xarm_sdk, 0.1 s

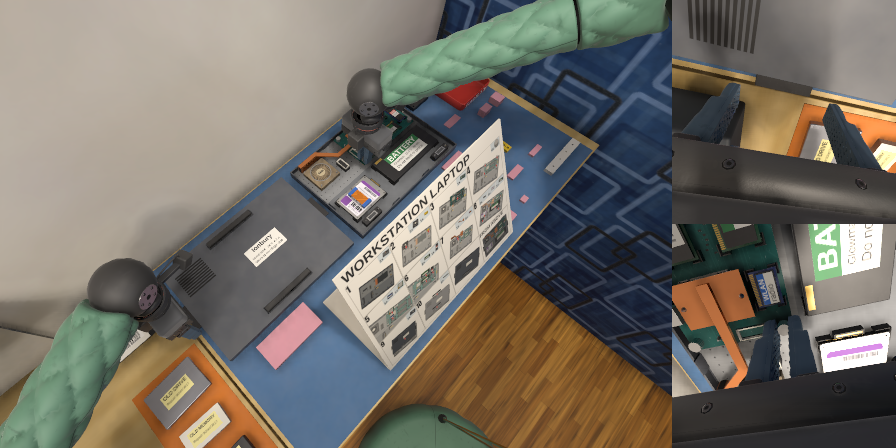R 740 -424 40, 0 0 -100, -100 0 0, 9. L 730 115 67, 0 0 -100, -100 0 0, 80. Base. Camera 401 -6 793, 31 -29 -90, -71 -70 -2
right.set_servo_cartesian([740.3, -423.9, 40.1, 179.9, 0.0, -89.9])
right.set_gripper_position(71)
left.set_servo_cartesian([729.7, 114.7, 67.4, -179.8, 0.0, -90.0])
left.set_gripper_position(619)
base.move(0.0, 0.0, 0.0)

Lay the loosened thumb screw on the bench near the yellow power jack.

right.set_servo_cartesian([740.2, -424.0, 42.2, 179.9, 0.0, -89.9])
right.set_gripper_position(0)
left.set_servo_cartesian([729.7, 114.6, 67.4, -179.8, 0.0, -90.0])
base.move(0.1, 0.0, 0.0)
